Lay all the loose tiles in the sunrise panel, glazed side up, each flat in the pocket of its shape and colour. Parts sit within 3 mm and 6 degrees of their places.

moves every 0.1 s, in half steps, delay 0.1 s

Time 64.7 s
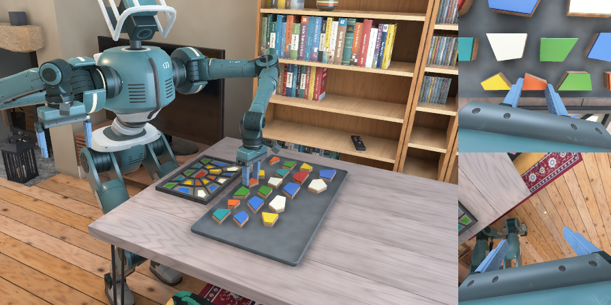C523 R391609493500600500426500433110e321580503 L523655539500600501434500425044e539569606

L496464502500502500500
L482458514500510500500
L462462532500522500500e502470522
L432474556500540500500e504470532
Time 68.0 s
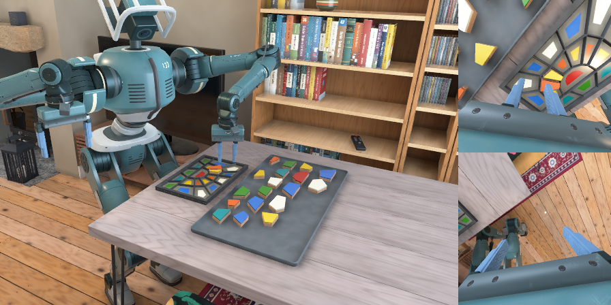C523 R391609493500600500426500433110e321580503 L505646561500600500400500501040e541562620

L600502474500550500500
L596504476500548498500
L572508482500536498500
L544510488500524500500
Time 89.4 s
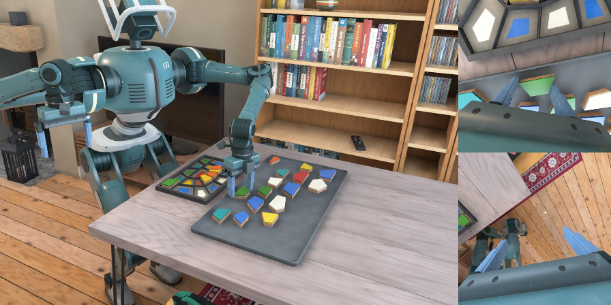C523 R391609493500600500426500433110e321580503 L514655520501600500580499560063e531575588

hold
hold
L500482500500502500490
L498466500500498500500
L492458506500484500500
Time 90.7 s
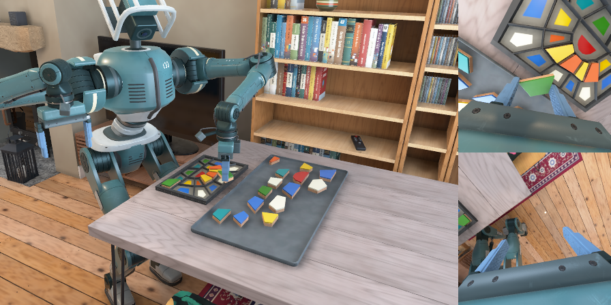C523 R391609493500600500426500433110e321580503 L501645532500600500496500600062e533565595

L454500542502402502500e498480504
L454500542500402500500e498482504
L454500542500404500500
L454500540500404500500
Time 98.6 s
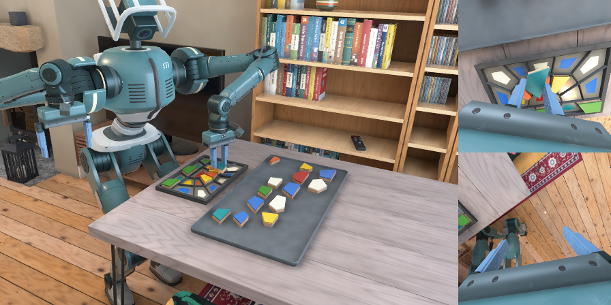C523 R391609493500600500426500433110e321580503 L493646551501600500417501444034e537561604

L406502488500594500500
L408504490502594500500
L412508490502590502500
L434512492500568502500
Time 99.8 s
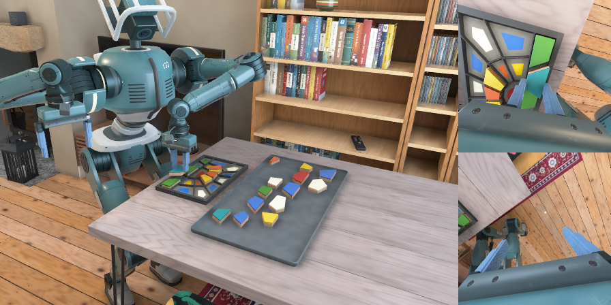C523 R391609493500600500426500433110e321580503 L462649547501600500412501547034e523564580

L500520500
L500514500
L500510500500500500510
L500504500500500500506
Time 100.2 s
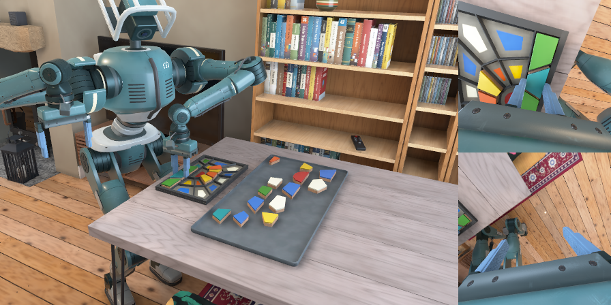C523 R391609493500600500426500433110e321580503 L463654547500600500412500547034e523567579

hold
hold
hold
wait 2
L500484502
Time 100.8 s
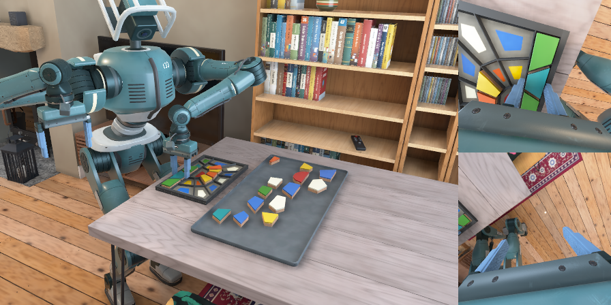C523 R391609493500600500426500433110e321580503 L463654547500600500412500547040e523568579

L504470500500498500500
L522462498500490500500
L550464496500478500526
L588476492500460500500
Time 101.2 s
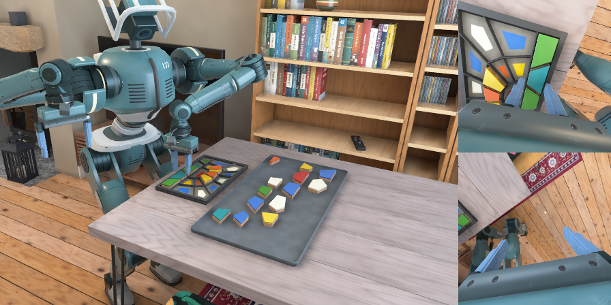C523 R391609493500600500426500433110e321580503 L464649547500600500410500544040e525564582

L618490490502446500500
L632498489502442500500e544494580
L634500489500440500500
L634500487500440498500
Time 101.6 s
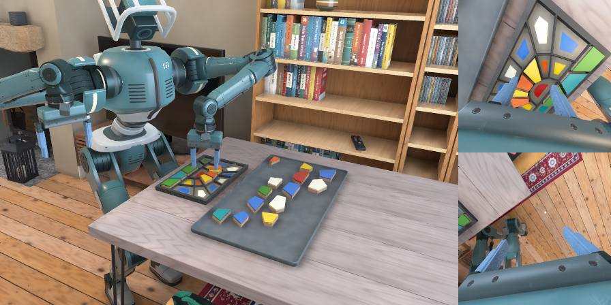C523 R391609493500600500426500433110e321580503 L487646545500600500401500510066e534563597

L634500487500440498500
L634500489500440500500
L632500489500442500500
L632504487500442498500
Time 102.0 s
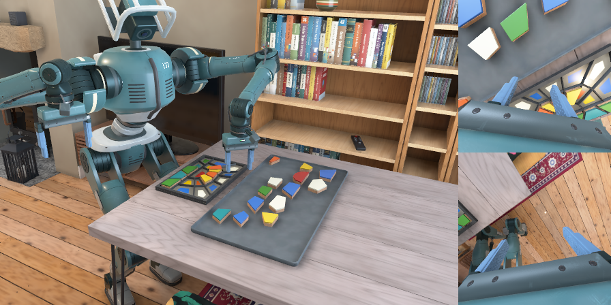C523 R391609493500600500426500433110e321580503 L517646543500600500406500465066e539564609

L624508487500444498500e502508502
L594510492500458500500
L558510494500474498500
L526508496500488498500
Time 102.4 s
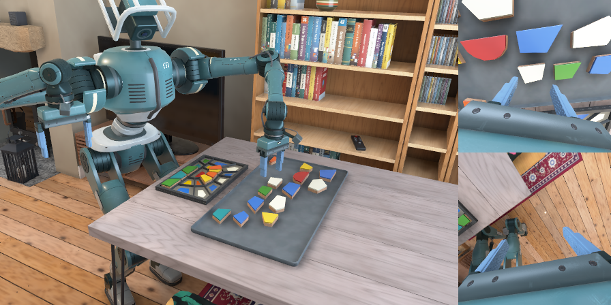C523 R391609493500600500426500433110e321580503 L542647541499600501427500432066e540567611

hold
hold
hold
hold
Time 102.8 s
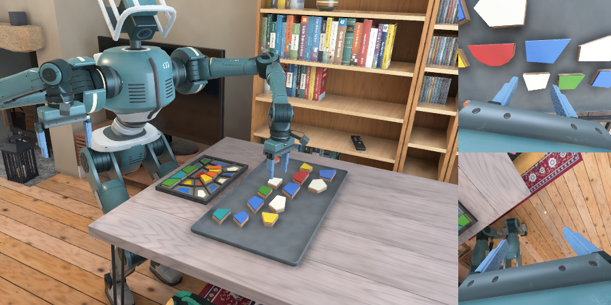C523 R391609493500600500426500433110e321580503 L545648541500600501430501428066e540568611

L500516500
L500532500
L500534500
L500524500
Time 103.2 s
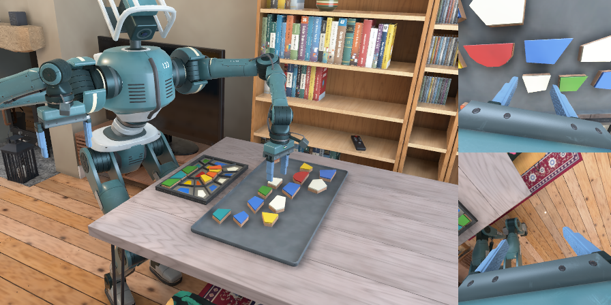C523 R391609493500600500426500433110e321580503 L545652541500600501430501428066e540569610

L500514500
L500510500
hold
hold
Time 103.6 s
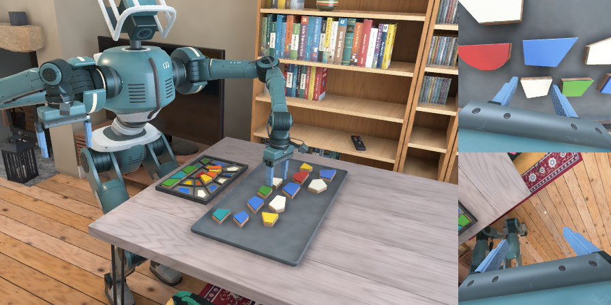C523 R391609493500600500426500433110e321580503 L545655541500600501430501428066e540571609

L500500500500500500483
hold
hold
hold
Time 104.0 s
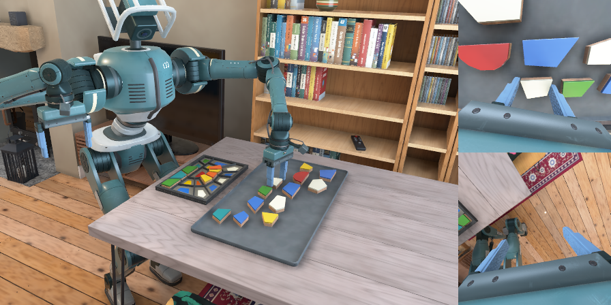C523 R391609493500600500426500433110e321580503 L545656541500600501430501428058e540571609

hold
hold
L500482500
L498464500
L482456502
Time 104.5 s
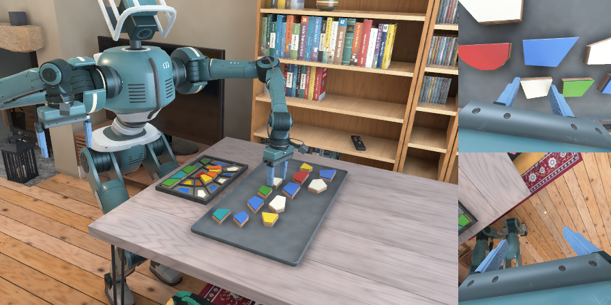C523 R391609493500600500426500433110e321580503 L545654541500600501430501428057e540571610

L458462504
L426474506
L400488508
L390496510
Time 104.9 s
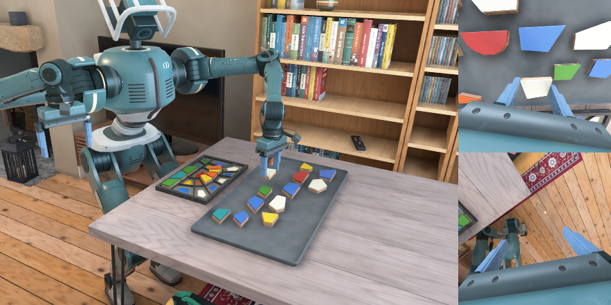C523 R391609493500600500426500433110e321580503 L536647541500600500430501428057e540566612

L388500510
L388504510e488484470
L394508510
L420512508
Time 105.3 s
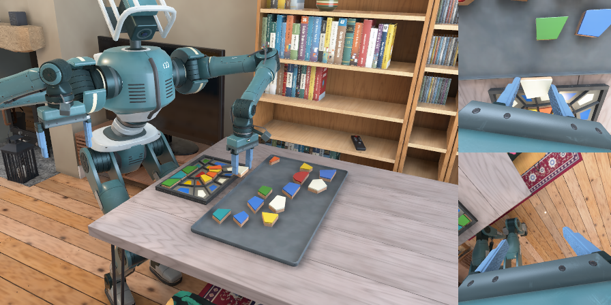C523 R391609493500600500426500433110e321580503 L512646543501600500430501428057e538563607

L450512504
L476508502
hold
hold
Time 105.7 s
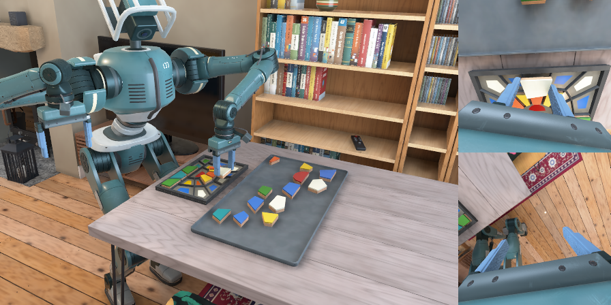C523 R391609493500600500426500433110e322580503 L500649544500600500430501428057e536563602

hold
L502510500500502500500
L500522500
L500524498
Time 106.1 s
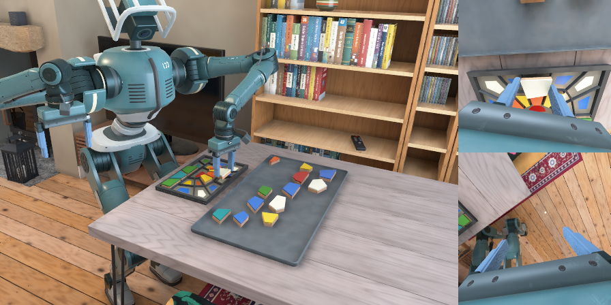C523 R391609493500600500426500433110e322580503 L500650545500600501430500429057e536563602

L500520498
L502514500498500498500
L500508502498500498510
L500504502500500500506
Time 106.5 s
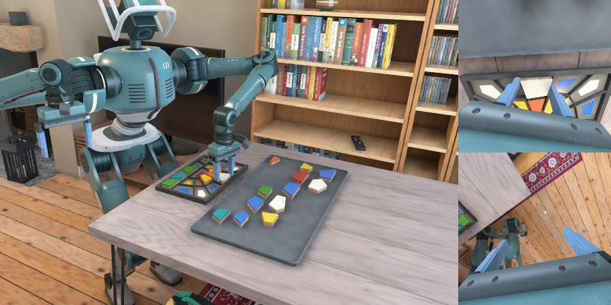C523 R391609493500600500426500433110e321580503 L500654544501600500430500429057e536566601

hold
hold
hold
hold
L500484500
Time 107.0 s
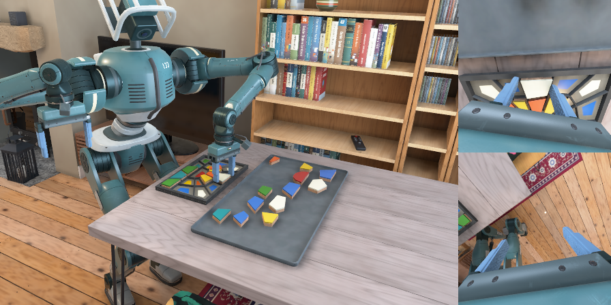C523 R391609493500600500426500433110e321580503 L500654544501600500430500429063e536566601

L504468500500502500500
L522462504500508500500
L546464508500518500497
L584476512500532500500
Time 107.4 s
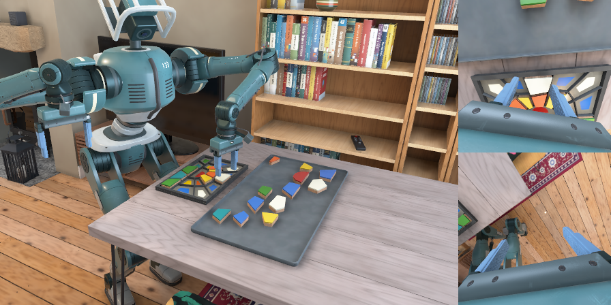C523 R391609493500600500426500433110e321580503 L503648545501600500427500432063e537563604

L614490518500544500500e518502564
L626500521502550500500e516508562
L628500521502552500500e512512550
L628500521500552498500e508512540
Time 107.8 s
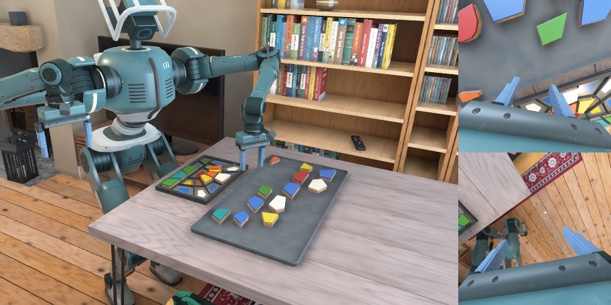C523 R391609493500600500426500433110e321580503 L527646549500600500409500459060e541563616

L628500519500552498500
L628500519500552500500
L628500519500552500500
L628500519500554498500
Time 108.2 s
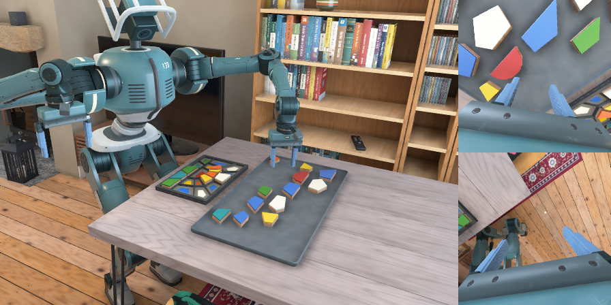C523 R391609493500600500426500433110e322580503 L555646554500600500400500496060e542567623

L628500519500554498500
L624502519500550498500
L616504518500548500500
L590510512500538500500
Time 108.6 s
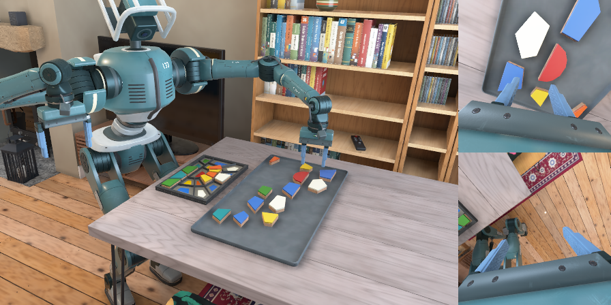C523 R391609493500600500426500433110e322580503 L583646558500600501405500533060e542572620

L558514506500526498500
L528508502
L510502500500504498500
hold
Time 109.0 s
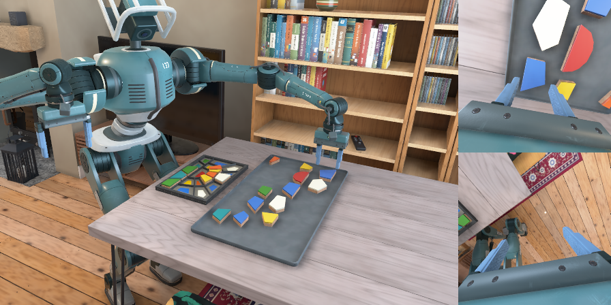C523 R391609493500600500426500433110e322580503 L593648560500600501412499547060e541578611

hold
L498518498
L498534500
L500534500
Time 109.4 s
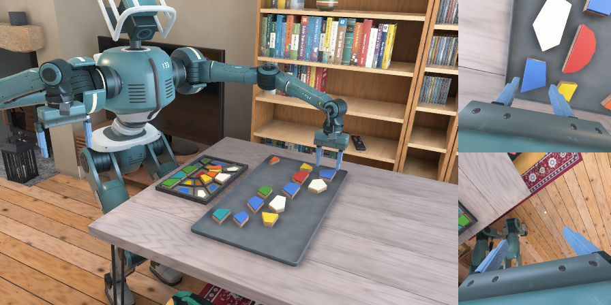C523 R391609493500600500426500433110e322580503 L593650560500600501412500548060e541579611

L500524500
L500514498
L500510498
hold
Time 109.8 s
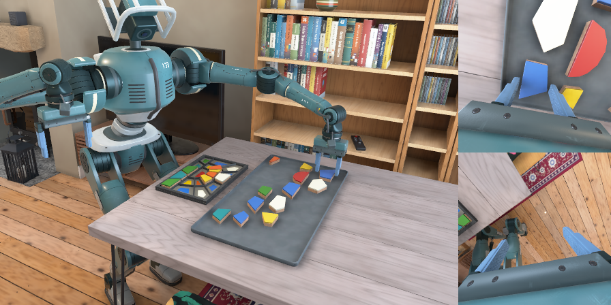C523 R391609493500600500426500433110e322580503 L593655560500600501412500548060e540582610

hold
L500500500500500500484
hold
hold
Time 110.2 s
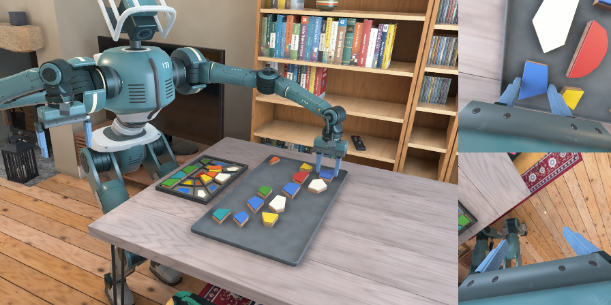C523 R391609493500600500426500433110e322580503 L593655560500600501412500548053e540582609

hold
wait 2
L500482502500500500490
L496464500500502500500
L478456494500508500500
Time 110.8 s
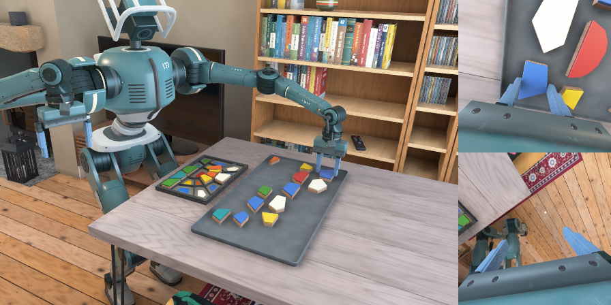C523 R392609493500600500426500433110e322580503 L593654560500600501412500548052e540581610

L452462486500518500500
L416474478500530500500e508458542
L384488468500542500500
L370496465500546500500
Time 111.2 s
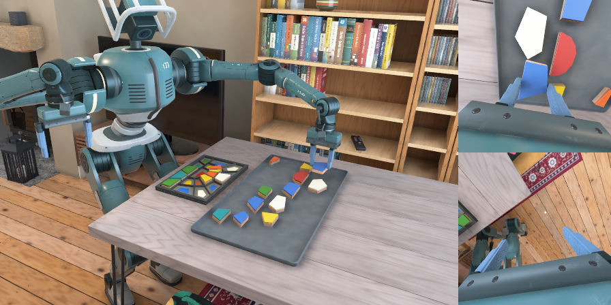C523 R392609493500600500426500433110e322580503 L583647557501600501419500559052e542574617

L368500465500548500500
L368500465502548502500
L368498463502548502500
L368500463500548502500e492484464
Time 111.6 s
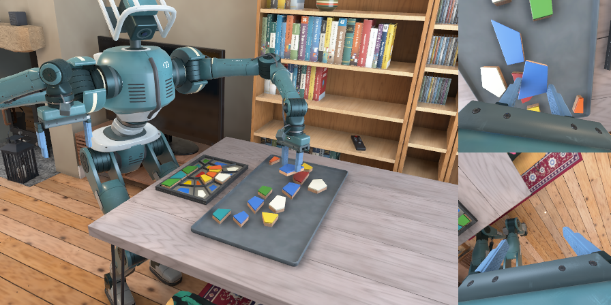C523 R391609493500600500426500433110e321580503 L555646549501600501444500583052e542570620

L368500465500548502500e490486458
L368500465500546502500e488494450
L370500465500546500500e482494438
L370500465500548500500
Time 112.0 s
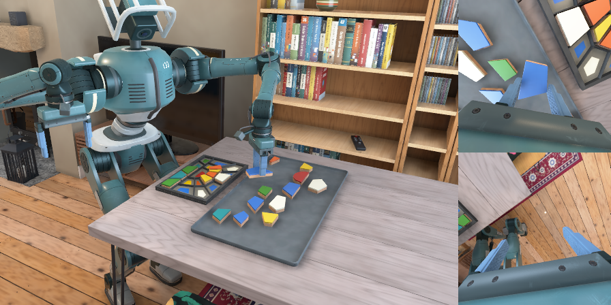C523 R391609493500600500426500433110e321580503 L527646541501600501477499597052e540567611

L370500465500548502500
L370500465500546502500
L370500465498546502500
L370504465498546500500
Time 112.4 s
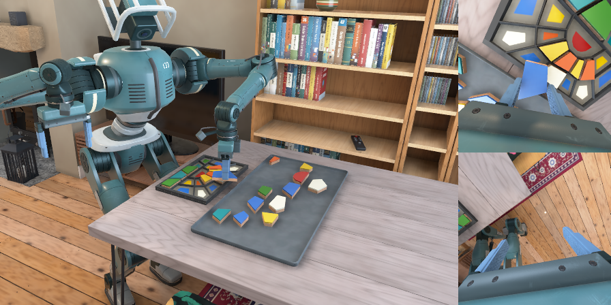C523 R391609493500600500426500433110e322580503 L499646533501600501512499599052e534567594

L378508467500544500500e440502418
L408510474500534502500
L444510484500522502500
L474506492
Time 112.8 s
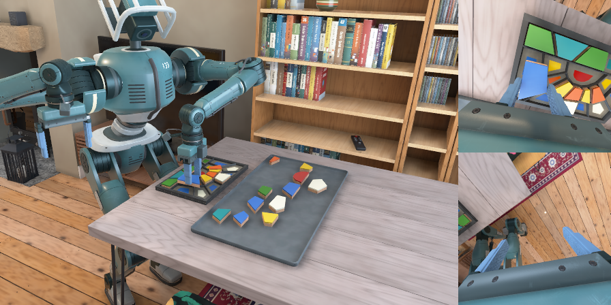C523 R391609493500600500426500433110e322580503 L473648526501600500543499590052e522568578

hold
hold
L502500500
hold
hold
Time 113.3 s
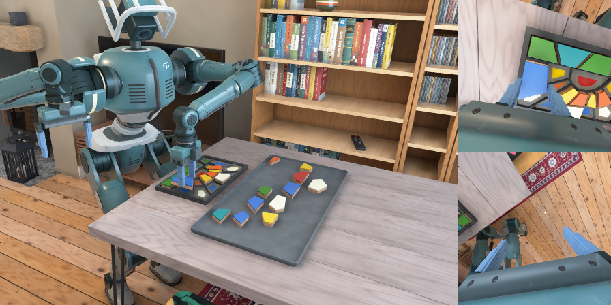C523 R391609493500600500426500433110e322580503 L470649525500600500546500589052e520569576

L500510500
L500522500500502500500
L500524500
L500518500
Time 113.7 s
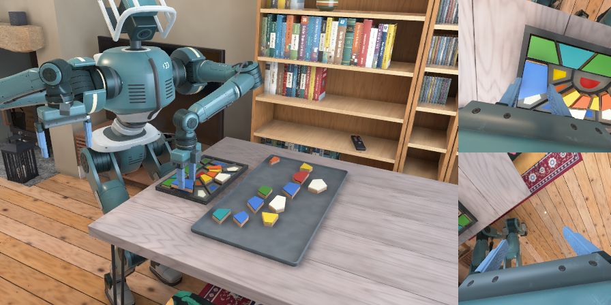C523 R391609493500600500426500433110e322580503 L470652525500600500547500588052e520571575

L500514500
L500510500500500500510
L500504500500500500506
hold
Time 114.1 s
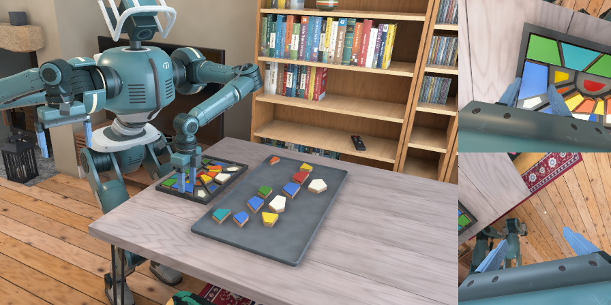C523 R391609493500600500426500433110e322580503 L470654525500600500547500588058e520573575

L500500500
hold
hold
L500484500
L504470498500496500500
